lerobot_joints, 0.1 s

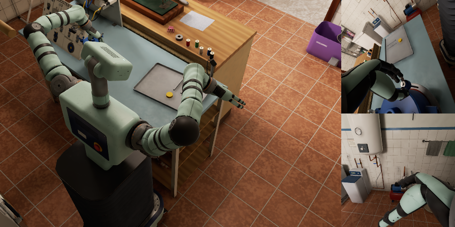R joints 24 147 7 130 -118 105 -50, 370 -393 479, 68 -20 -71, -26 -96 2, 81, tips 13 -10 103, 18 89 104, 3 90 105. L joints -47 117 36 84 164 -74 -51, 405 492 244, -9 14 -99, -52 84 17, 27, tips 13 -20 105, 20 -62 106, 6 -58 105. Torso joints 270. Base. Camera -447 -715 1438, 49 38 -79, 63 -78 1
{"right_j1.pos": 24.0, "right_j2.pos": 146.6, "right_j3.pos": 6.6, "right_j4.pos": 129.7, "right_j5.pos": -118.5, "right_j6.pos": 104.9, "right_j7.pos": -50.3, "right_grip.pos": 100, "right_thumb_x.pos": 12.6, "right_thumb_y.pos": -10.3, "right_thumb_z.pos": 103.3, "right_index_x.pos": 17.8, "right_index_y.pos": 89.0, "right_index_z.pos": 104.3, "right_middle_x.pos": 3.4, "right_middle_y.pos": 89.7, "right_middle_z.pos": 105.3, "left_j1.pos": -47.2, "left_j2.pos": 117.5, "left_j3.pos": 35.7, "left_j4.pos": 83.6, "left_j5.pos": 163.9, "left_j6.pos": -74.4, "left_j7.pos": -51.1, "left_grip.pos": 33, "left_thumb_x.pos": 12.5, "left_thumb_y.pos": -20.3, "left_thumb_z.pos": 104.7, "left_index_x.pos": 20.5, "left_index_y.pos": -61.7, "left_index_z.pos": 105.8, "left_middle_x.pos": 5.7, "left_middle_y.pos": -58.0, "left_middle_z.pos": 105.4, "t1.pos": 270.0, "forward.pos": 0.0, "left.pos": 0.0, "turn_left.pos": 0.0}

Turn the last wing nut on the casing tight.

{"right_j1.pos": 23.7, "right_j2.pos": 146.6, "right_j3.pos": 6.7, "right_j4.pos": 129.9, "right_j5.pos": -118.5, "right_j6.pos": 104.8, "right_j7.pos": -50.0, "right_grip.pos": 100, "right_thumb_x.pos": 12.6, "right_thumb_y.pos": -10.3, "right_thumb_z.pos": 103.3, "right_index_x.pos": 17.8, "right_index_y.pos": 89.0, "right_index_z.pos": 104.3, "right_middle_x.pos": 3.4, "right_middle_y.pos": 89.6, "right_middle_z.pos": 105.3, "left_j1.pos": -61.0, "left_j2.pos": 117.1, "left_j3.pos": 50.9, "left_j4.pos": 81.4, "left_j5.pos": 163.6, "left_j6.pos": -79.0, "left_j7.pos": -54.3, "left_grip.pos": 30, "left_thumb_x.pos": 12.5, "left_thumb_y.pos": -20.4, "left_thumb_z.pos": 104.7, "left_index_x.pos": 20.5, "left_index_y.pos": -56.7, "left_index_z.pos": 105.8, "left_middle_x.pos": 5.7, "left_middle_y.pos": -58.0, "left_middle_z.pos": 105.4, "t1.pos": 271.1, "forward.pos": -0.1, "left.pos": 0.1, "turn_left.pos": 0.0}
